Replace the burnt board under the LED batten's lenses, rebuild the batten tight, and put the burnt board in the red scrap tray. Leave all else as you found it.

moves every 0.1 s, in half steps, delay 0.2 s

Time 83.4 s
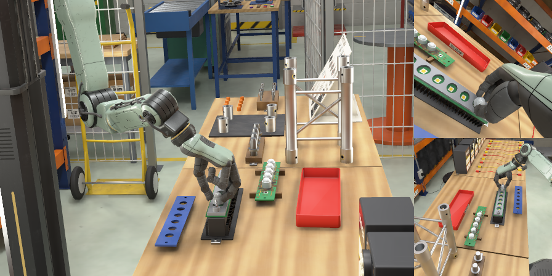C517 R496658649500600500599500487018t520537648i531573650m508573649r487552568e417617717

hold
R500500500
R502504499
R502508499
R502508499
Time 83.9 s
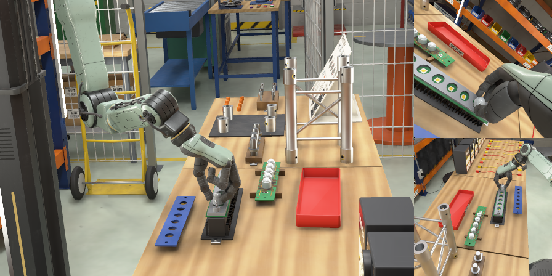C517 R496658649500600500599500487018t520537648i531573650m508573649r487552568e417616717

R501506502
R500504503
hold
R500502500
hold
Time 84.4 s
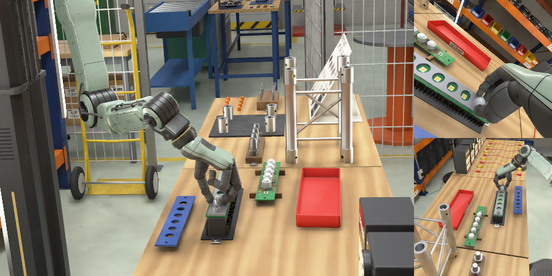C517 R496660649500600500599500487018t520537648i531573650m508573649r487552568e417616717

hold
R500500500t501509498i499496499m499496499
Rt500503500i500499500m500499500
R500502500t500499500i500501500m500501500
hold
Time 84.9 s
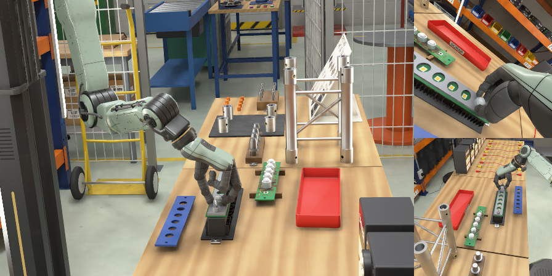C517 R496660649500600500599500487018t520536648i531574650m508573650r487552568e417616717

R500498500i500501500
R500496500t500499500i500501500m500501500
R500494500t500497500i500503500m500503500
R500488500t500493500i500508500m500509500r500498503
R502470503t500491500i500511500m500511500r500499506
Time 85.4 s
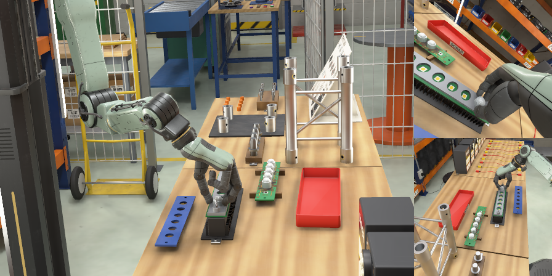C517 R496660649500600500599500487022t519534649i531575650m508575650r487552568e417616717

R507456510t500492500i499509500m500509500r500499506
R530466535t500496500m500505500r500499507
R554486562r500498505
R563498575i500501500r500498505
R562502576
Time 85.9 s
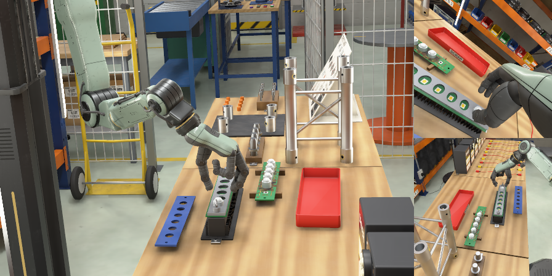C517 R503652656500600500599500487044t519525649i531587650m508588650r487549577e419617719

R556508575
R551512575
R544518572
R538522571
R535524571502502499500
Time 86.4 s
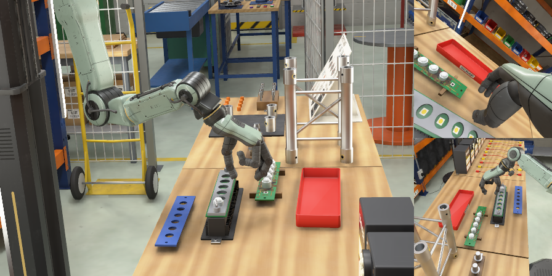C517 R518655677499600500599501486044t519524649i531588650m508588650r487548580e420617725

R535526571
R535526571499502498500
R534524569499502498500
R530520562
R523518550
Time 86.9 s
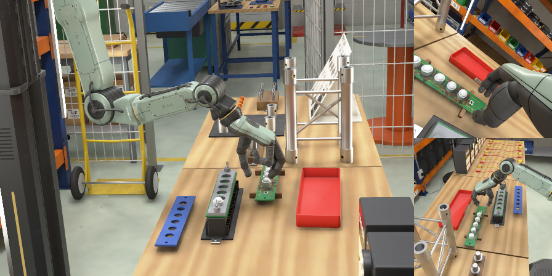C517 R528662696500600499599500485044t519524649i531588650m508588650r487548580e420618731

R512512528502500499500
hold
hold
hold
R500516500t500502500i500498500m500498500
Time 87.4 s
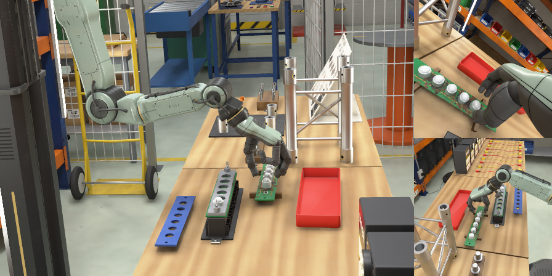C517 R531664703500600500599500484044t519524649i531588650m508588650r487548580e420618732

R497532500t500505500i500495500m500495500
R497530500t500509500i500492500m500492500
R500520500t500510500i500490500m500490500
Rt500511500i500489500m500489500
R500502500t500500499i500499500m500499500
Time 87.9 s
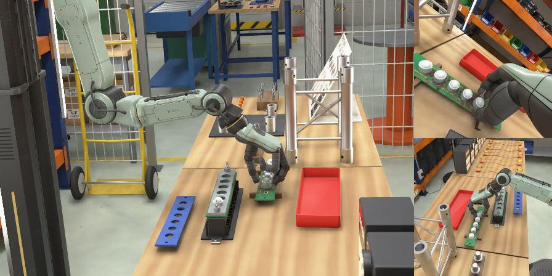C517 R530670703500600500599500484028t519533649i531580650m508580650r487548580e419618732

Rt500504499i500498499m500498499r500500499
Rt501509497i499497498m499497498r500500496
Rt501512497i499494498m499494498
R500498500i499494499r500500496
R500492500m500495498r500500497
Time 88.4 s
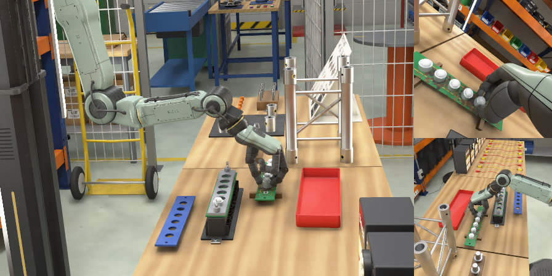C517 R530671703500600500599500484018t520538648i530575649m508575649r487548577e419618732

R499482498r500500497
R496464491r500500497
R491450477r500501497
R479458446
R465476417r500501497
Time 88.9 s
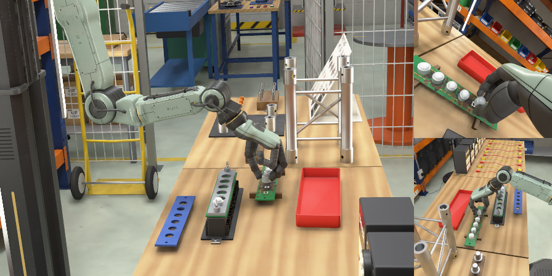C517 R530663701500600500599500484018t520538648i530575650m508575649r487548572e419618732

R460488406501498502500
R459488404
R460488403498498501500i499494498r500502498
R460488406
R455488409
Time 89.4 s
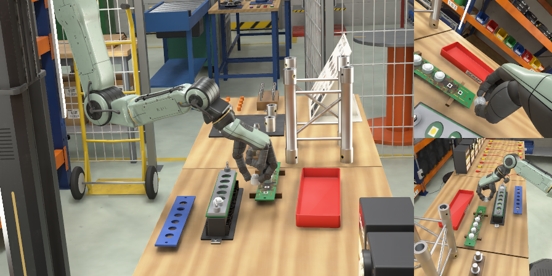C517 R519658676500600500599500486018t520538648i530575650m508575649r487550568e420617725

R451490417500498500500
R442498446
R435504475
R439506497
R450506506t500509498i499495499m500496499
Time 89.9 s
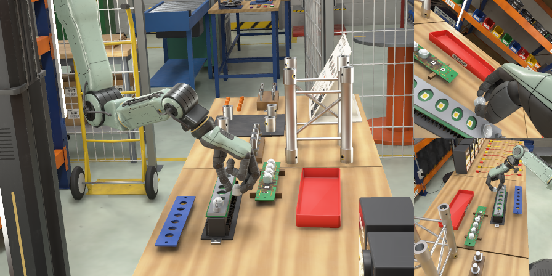C517 R504657658501600501599499487018t519538648i530575650m508575649r487551567e418617720

R472504505t500510498
Rt500506499i500496499m500497499
Rt500507499
hold
Rt501509498i499495499m500496499
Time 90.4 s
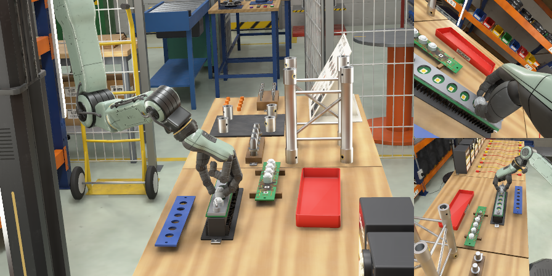C517 R498658658500600500599500487018t519537648i531574650m508575649r487551567e414618723

R498502501
R498504501
R500508500
R500508500
R500506500
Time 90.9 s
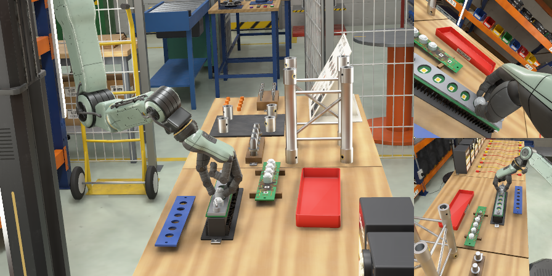C517 R497659659500600500599500487018t519537649i531574650m508575650r487551567e414618723

R500504500
hold
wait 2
R500502500t501505499i500498499m500498499
Rt500501500i500499500m500499500
Rt500499500i500501500m500501500
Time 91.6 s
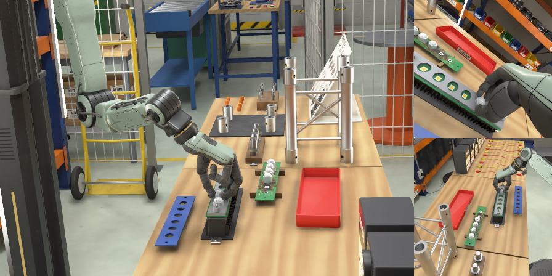C517 R497660659500600500599500487018t519537649i531574650m508575650r487551567e414618723

Rm500501500
Rt500499500i500501500m500501500
R500498500t500499500i500502500m500502500
R500494500t500495500i500506500m500505500r500500501
R500488500t501492500i500508500m500508500r500498506
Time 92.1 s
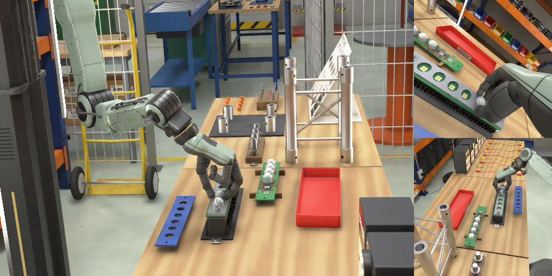C517 R497660659500600500599500487022t519535649i531576650m508576650r487551567e414618724

R502470503t501490500i500510500m500510500
R508456511m500507500r500499506
R531466537r500499506
R554486562t500499500r500499506
R563498575
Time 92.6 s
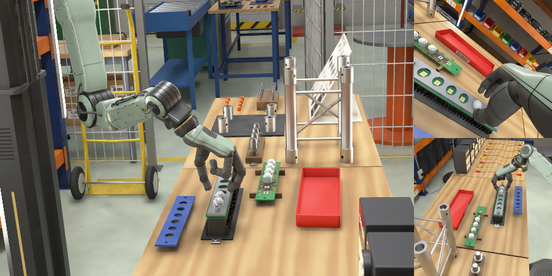C517 R499653661500600500599500487043t519525649i531587650m508588650r487549574e415618724

R562502576
R556508575
R551512575
R544518572500502500500
R540522570
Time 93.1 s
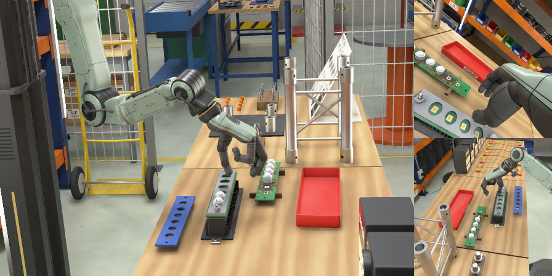C517 R515653681500600500599500487044t519525649i531588650m508588650r487548579e417618728

R537524569
R537526569500502497500
R535526571
R534524569
R531520561502502499500
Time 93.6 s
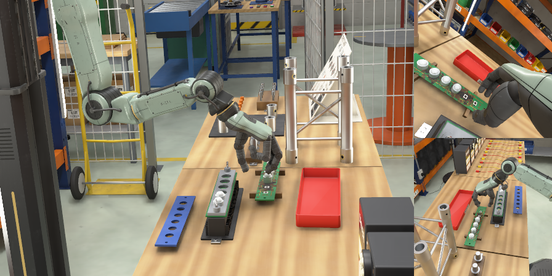C517 R526660700499600500599500485044t519525649i531588650m508588650r487548579e418619733

R526516550
R515510528
hold
hold
hold
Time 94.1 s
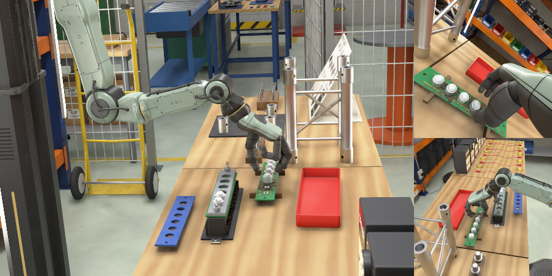C517 R533665713500600500599500484044t519525649i531588650m508588650r487548579e419618734

R499516498t500503500i500497500m500498500
R499532498t500506500i500494500m500494500
R499530498t500509500i500491500m500491500
R499520498t500510500i500490500m500490500
Rt500511500i500489500m500489500
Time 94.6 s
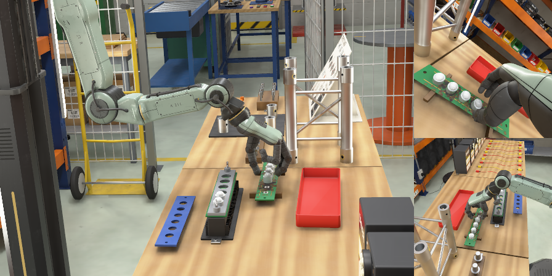C517 R532669713500600500599500484036t519529649i531583650m508584650r487548579e419618734

Rt500504500i500494500m500494500
R500500500t500500499i500498500
R500500500t501505498i499497498m500499498
R500492500t501511497i499495498m500497498r500500497
R499482498t502514497i499494498m500495498r500500496
